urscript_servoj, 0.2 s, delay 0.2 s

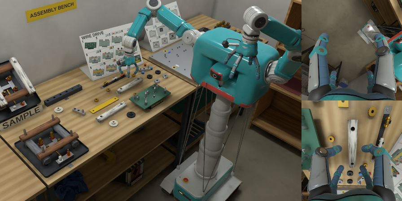R joints 23 110 -45 115 -80 62 -29, 303 -531 126, -1 -1 -100, -69 -73 1, 65, tips 0 -39 123, 39 0 123, 0 40 123, -39 0 123. L joints 140 53 -102 59 -47 116 -54, 433 237 576, 0 0 -100, 0 -100 0, 126, tips 0 73 123, 73 0 123, 0 -73 123, -73 0 123. Torso joints 516. Base. Camera 1494 681 1240, -60 -51 -62, -68 73 6
servoj([0.4003, 1.9224, -0.7926, 2.0116, -1.3989, 1.0878, -0.5019]) # right
rq_move(123) # right
set_thumb([0.000, -0.039, 0.123]) # right
set_index([0.039, 0.000, 0.123]) # right
set_middle([0.000, 0.040, 0.123]) # right
set_ring([-0.039, 0.000, 0.123]) # right
servoj([2.4359, 0.9292, -1.7750, 1.0229, -0.8130, 2.0223, -0.9459]) # left
rq_move(0) # left
set_thumb([0.000, 0.073, 0.123]) # left
set_index([0.073, 0.000, 0.123]) # left
set_middle([0.000, -0.073, 0.123]) # left
set_ring([-0.073, 0.000, 0.123]) # left
set_torso([0.516])
set_base([0.000, 0.000, 0.0000])

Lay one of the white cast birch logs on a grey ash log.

servoj([0.3539, 1.8493, -0.8278, 1.9906, -1.4927, 1.0306, -0.4726]) # right
rq_move(122) # right
set_ring([-0.040, 0.000, 0.123]) # right
servoj([2.4366, 0.9299, -1.7749, 1.0242, -0.8127, 2.0221, -0.9452]) # left
